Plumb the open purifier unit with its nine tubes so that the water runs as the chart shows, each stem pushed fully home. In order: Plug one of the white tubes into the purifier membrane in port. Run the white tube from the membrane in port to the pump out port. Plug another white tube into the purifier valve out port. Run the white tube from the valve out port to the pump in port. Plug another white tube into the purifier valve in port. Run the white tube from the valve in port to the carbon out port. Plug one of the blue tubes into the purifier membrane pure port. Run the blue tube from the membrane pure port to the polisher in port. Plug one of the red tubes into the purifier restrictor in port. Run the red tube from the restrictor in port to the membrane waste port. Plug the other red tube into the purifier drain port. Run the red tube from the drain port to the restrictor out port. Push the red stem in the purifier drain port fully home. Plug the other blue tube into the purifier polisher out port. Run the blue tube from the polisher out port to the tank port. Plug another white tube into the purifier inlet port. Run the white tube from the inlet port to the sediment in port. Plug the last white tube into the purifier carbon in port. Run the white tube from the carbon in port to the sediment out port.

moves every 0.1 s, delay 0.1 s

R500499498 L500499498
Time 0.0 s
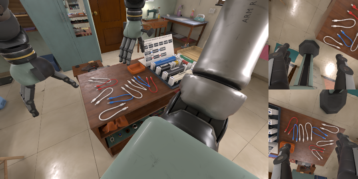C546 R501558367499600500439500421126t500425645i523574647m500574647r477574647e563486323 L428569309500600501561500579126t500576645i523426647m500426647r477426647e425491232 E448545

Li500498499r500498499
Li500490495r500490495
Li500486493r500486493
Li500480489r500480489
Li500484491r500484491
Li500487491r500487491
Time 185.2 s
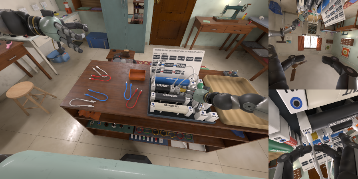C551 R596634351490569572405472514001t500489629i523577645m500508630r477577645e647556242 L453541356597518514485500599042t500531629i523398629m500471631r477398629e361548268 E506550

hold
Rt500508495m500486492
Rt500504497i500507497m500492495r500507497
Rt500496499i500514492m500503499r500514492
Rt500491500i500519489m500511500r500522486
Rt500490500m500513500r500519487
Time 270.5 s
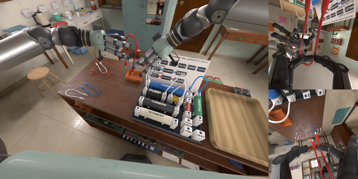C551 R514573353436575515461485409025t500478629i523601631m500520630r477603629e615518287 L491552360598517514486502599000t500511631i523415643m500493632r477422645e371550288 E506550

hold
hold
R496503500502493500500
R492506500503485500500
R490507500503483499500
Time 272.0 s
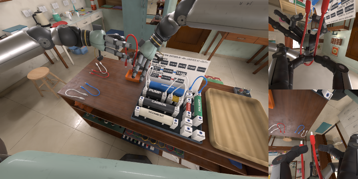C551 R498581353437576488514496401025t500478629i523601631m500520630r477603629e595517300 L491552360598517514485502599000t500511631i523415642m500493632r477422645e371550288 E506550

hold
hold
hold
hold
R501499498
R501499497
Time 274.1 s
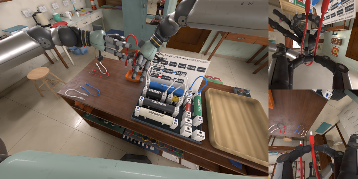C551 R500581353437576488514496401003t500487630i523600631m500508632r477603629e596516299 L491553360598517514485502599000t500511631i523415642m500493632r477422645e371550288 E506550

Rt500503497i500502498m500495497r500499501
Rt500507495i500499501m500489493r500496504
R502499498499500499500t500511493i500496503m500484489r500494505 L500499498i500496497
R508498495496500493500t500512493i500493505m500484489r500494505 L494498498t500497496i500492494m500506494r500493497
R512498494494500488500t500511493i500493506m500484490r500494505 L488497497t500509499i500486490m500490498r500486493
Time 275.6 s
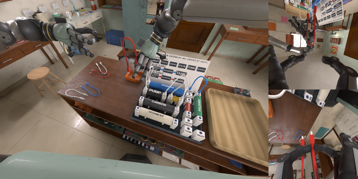C551 R503581351446583483513488402002t500488630i523579645m500507631r477587641e591511299 L457544356598516514485502599042t500531629i523397629m500471631r477397629e362549269 E506550

L480489499
Rr500496502 L494496499
Rr500495502
hold
Rm500491495
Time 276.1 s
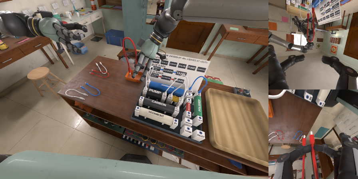C551 R503581351446582482513488402002t500488630i523579645m500507631r477579645e590511299 L452541356598516514486502599042t500531629i523397629m500471631r477397629e361549268 E506550

hold
hold
hold
hold
B497497495
B489488481
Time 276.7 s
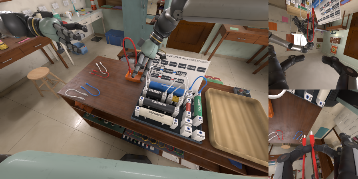C551 R503581351446583482513488402002t500488630i523579645m500507631r477578645e591511298 L452541356598516514486502599042t500531629i523397629m500471631r477397629e362549268 E506550

R503498497500500500500 B477477464
B468469450
L510494491 B464465444
B466466446
B472472455
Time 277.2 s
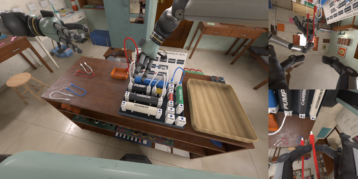C551 R504580351446582483513488402002t500488630i523579645m500507631r477578645e594511295 L453541355598517514486501599042t500531629i523397629m500471631r477397629e363549268 E506550

B483483473
hold
hold
hold
hold
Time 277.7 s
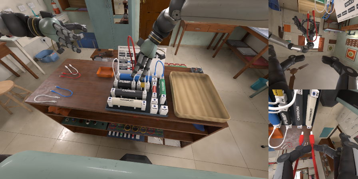C551 R503581351447583482513487402002t500488630i523579645m500508631r477578645e591511299 L452542357598516514485502599042t500531629i523397629m500471631r477397629e363549267 E506550

R506497495
hold
hold
hold
hold
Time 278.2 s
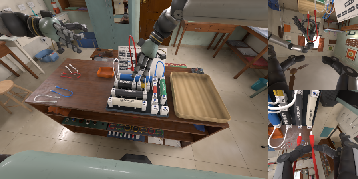C551 R503580351446583482513488402002t500488630i523579645m500508631r477578645e590511300 L452541356598517514485502599042t500531629i523397629m500471631r477397629e361549268 E506550

hold
hold
hold
R510497496500508500500
R518497494500515500500
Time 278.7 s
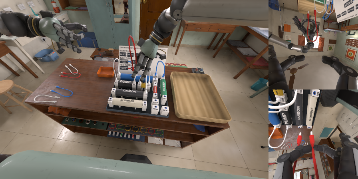C551 R504581351446583483512488401002t500488630i523579645m500508631r477578645e593511298 L452541356598516514486502599042t500531629i523397629m500471631r477397629e361549268 E506550

R522497493500518501500
R521496493500518501500
R521496493500518501500
R520497493500517500500t500507496m500490494
R519497493500517500500t500506496m500491495
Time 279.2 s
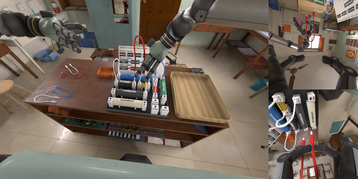C551 R514579349443582502478487403002t500488630i523579645m500507631r477578645e610515289 L452541356598516514486502599042t500531629i523397629m500471631r477397629e361549268 E506550

R520497494500518500500t500507496m500490494
R521496494500518501500t500506496m500491495
R521496493500518501500t500507496m500490494
R520497493499517500500t500508495m500488493e516500483
R519497494499517500500m500487492e512499485
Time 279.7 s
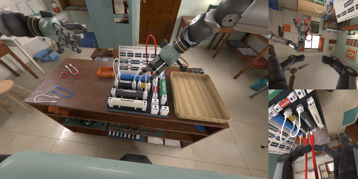C551 R525578346446581520447486416002t500488630i523579645m500507631r477578645e622517279 L452541356598516514486502599042t500531629i523397629m500471631r477397629e361549268 E506550

R519497494500518500500t500510494m500486491e512501485
R520497494500518500500t500510493m500484490e512501485
R520497493500517500500t500511493
R519496493500517500500
R520497494500518500500
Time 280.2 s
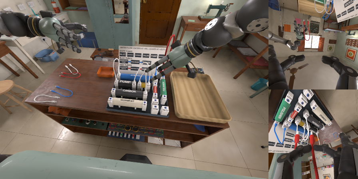C551 R536577344455582536423485438002t500488630i523579645m500507631r477578645e628518271 L452541356598516514486502599042t500531629i523397629m500471631r477397629e361549268 E506550

R519497495500518500500
R517500495500516500500
R515504496500514500500
R511512500500511500500t500509494m500486492
R505520504500507500500t500507496i500499500m500490495r500499501e498503506
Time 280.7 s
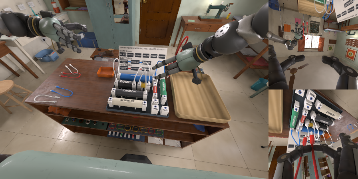C551 R545577342467581548408484464002t500488630i523579645m500507631r477578645e631518268 L452541356598516514486502599042t500531629i523397629m500471631r477397629e361549268 E506550

R501528507t500506497m500492496e496506511
R498533508
R497534508i500499500
R497534509t500506496m500491495
R497534509t500507495m500489494
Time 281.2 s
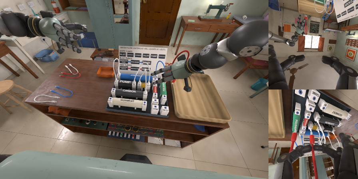C551 R544596348470582549407484468002t500487630i523577645m500507631r477577646e629525275 L452541356598517514485502599042t500531629i523397629m500471631r477397629e361549268 E506550

R497534508t500508495m500488493e494513515
R498534508501500500500t500509494m500487492
R497533508t500510494m500486491
R497533509t500511493m500484490
R498531508501500499500
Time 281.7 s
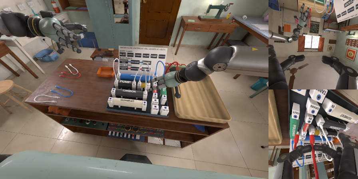C551 R542616353470582549406485468002t500488630i523577645m500507631r477577646e626533283 L452541356598517514485502599042t500531629i523397629m500471631r477397629e361549268 E506550

R499520505
R500506501
Rt500509494m500486492
Rt500507496m500490495
Rt500506497m500492496
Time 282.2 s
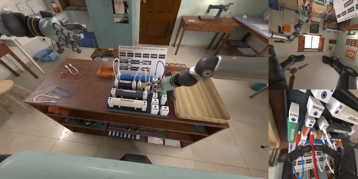C551 R542621355471581550406486468002t500488630i523577645m500507631r477577646e625536285 L452541356598516514486502599042t500531629i523397629m500471631r477397629e361549268 E506550

hold
R501499499500500501500
hold
Rt500506496m500491495
hold
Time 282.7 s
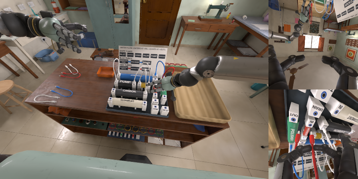C551 R542621355470581550406485468002t500488630i523577645m500507631r477577646e625536284 L452541356598516514486502599042t500531629i523397629m500471631r477397629e361549268 E506550

R500501499500499500500
R499506502500493499500t500507496m500490495
R498512504499487498500e496503505
R499514505499485498500m500490494
R498513504499487498500
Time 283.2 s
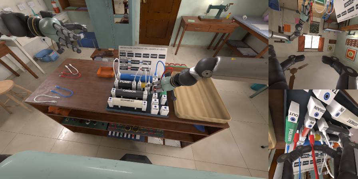C551 R541625357465583544412487454002t500488630i523577645m500507631r477577646e625538286 L452541356598516514485502599042t500531629i523397629m500471631r477397629e361549268 E506550

R498513503499491499500m500489494
R498510502500494500500t500508495
R499505501
hold
hold
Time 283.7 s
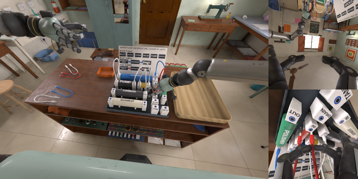C551 R540630358461583540417488445002t500488630i523577645m500507631r477577646e623540287 L452541356598516514485502599042t500531629i523397629m500471631r477397629e361549268 E506550

Rt500506496m500492495
hold
hold
R501501499
R501504499
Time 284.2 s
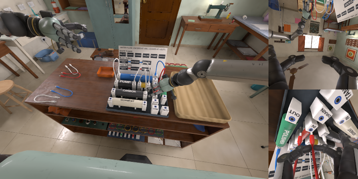C551 R540630358461583540417488445002t500488630i523577645m500507631r477577646e623540288 L452541356598516514485502599042t500531629i523397629m500471631r477397629e361549268 E506550

R501505500
R500504501
R499504501
R498504500
R499503499501500499500
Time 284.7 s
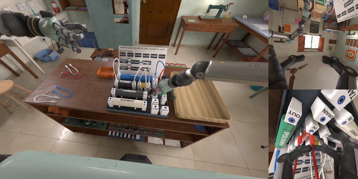C551 R540633359461583540417488445002t500488630i523577645m500507631r477577646e622542289 L452541356598516514485502599042t500531629i523397629m500471631r477397629e361549268 E506550

R500502498503500499500
R500503497505500499500
R501504495506500498500
R501506495505500498500m500491496
R501508495t500507496m500490495r500501499
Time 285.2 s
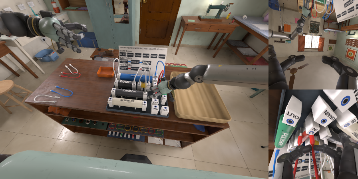C551 R539635358464581547417495445002t500488629i523577645m500507630r477577646e623544288 L452541356598516514486502599042t500531629i523397629m500471631r477397629e361549268 E506550

R501507496t500508496m500488494
R501505498t500509495m500487493
Rt500507496i500502499m500489495r500502499
Rt500504498i500506497m500493498r500506497
Ri500510495r500510495
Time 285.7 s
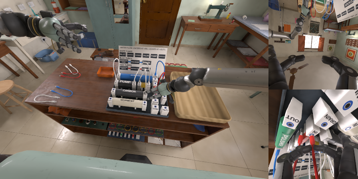C551 R540636358464581547417495445002t500488629i523578645m500507630r477578645e623544288 L452541356598516514486502599042t500531629i523397629m500471631r477397629e361549268 E506550

Ri500511494r500511494
Ri500509495r500509495
Ri500507496r500506496
R501504499r500504498
R501506499i500503498
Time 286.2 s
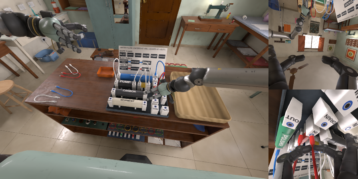C551 R540636358464581547417495445002t500487629i523591638m500507630r477591638e623544288 L452541356598516514486502599042t500531629i523397629m500471631r477397629e361549268 E506550

R501508497r500502499
R502511496
R502513495e498505503
R503515495e498506503
R502517495e497507504
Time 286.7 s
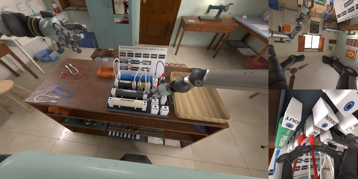C551 R540638358464580548417496445002t500487628i523593636m500507629r477594636e624546289 L452542357598516514486502599042t500531629i523397629m500471631r477397629e361549269 E506550

R502518495
R501515497m500494499
R501516497
R501517497
R500518497
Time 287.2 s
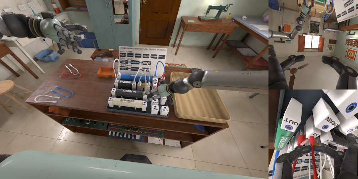C551 R540639359464580548417496445002t500487627i523593636m500507628r477594636e623546290 L452542357598516514486502599042t500531629i523397629m500471631r477397629e361549269 E506550

hold
R501517497
R501512498
R501506498
R501505498 L501499500
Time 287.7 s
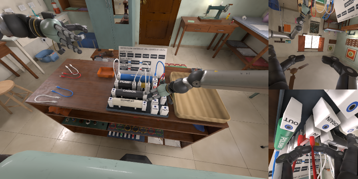C551 R539639359464581547417496445002t500487627i523593636m500507628r477594636e623546290 L452542357598516514486502599042t500531629i523397629m500471631r477397629e361549269 E506550

hold
hold
hold
R500500498
R500496498
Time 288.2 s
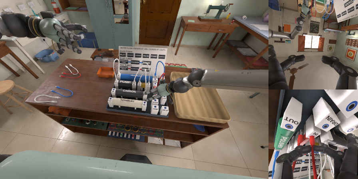C551 R539638358464581547417495445002t500487629i523593636m500507630r477594636e623546289 L452542356598516514485502599042t500531629i523397629m500471631r477397629e361549268 E506550

R501496498
Rt500506497m500493497r500499500
Ri500498502m500492496r500498501
Ri500494504r500495503
Ri500493504r500493504
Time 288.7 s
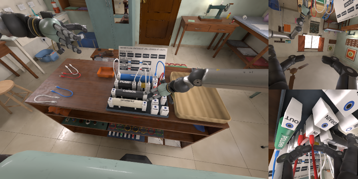C551 R539638358464581547417495445002t500487630i523592638m500507631r477592637e623545289 L452542356598516514485502599042t500531629i523397629m500471631r477397629e361549268 E506550

hold
Rt500503497i500502499m500497497r500501500
Rt500496498i500510494m500506499r500509494
Rt500492499i500513491m500512500r500512491
Rt500491499i500511491m500513500r500513490
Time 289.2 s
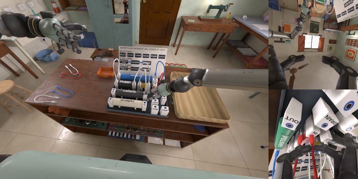C551 R539638358464581547417495445009t500484629i523595636m500511630r477594636e623545288 L452542356598516514486502599042t500531629i523397629m500471631r477397629e361549267 E506550

Ri500508493r500508494
Rt500497500m500504500
Ri500502498r500501499
R501499498
R506496492500499500500
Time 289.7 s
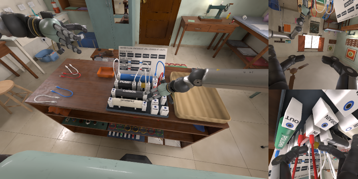C551 R539637358464581547417495445024t500478628i523602629m500520630r477602630e623545288 L452542356598516514485502599042t500531629i523397629m500471631r477397629e361549268 E506550

R512492485500498500500
R516489481500496501500
R517487482500493501500
R517487488500490500500
R516489496500487500500e508492486
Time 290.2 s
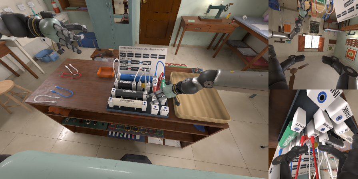C551 R547632350459580543423495436024t500478629i523602629m500520630r477602629e632543278 L452542356598516514486502599042t500531629i523397629m500471631r477397629e361549268 E506550

R514494505499484501500
R513497512499483501500
R513498515500482501500
R513499515500482501500
R513500515500482501500
